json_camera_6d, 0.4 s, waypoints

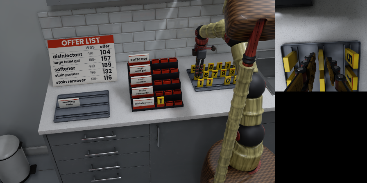R 383 -129 1833, 3 77 63, -10 -63 77, 26. Base. Camera 1142, -3 -77 -63
{"arm": {"position": [0.383, -0.129, 1.833], "rotation": [-0.995, 0.084, -0.062, -0.101, -0.629, 0.771], "gripper": 0.026}, "base": [0.000, 0.000, 0.000]}

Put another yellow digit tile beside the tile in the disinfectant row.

{"arm": {"position": [0.384, -0.117, 1.844], "rotation": [-0.995, 0.084, -0.062, -0.101, -0.631, 0.769], "gripper": 0.026}, "base": [0.000, 0.000, 0.000]}
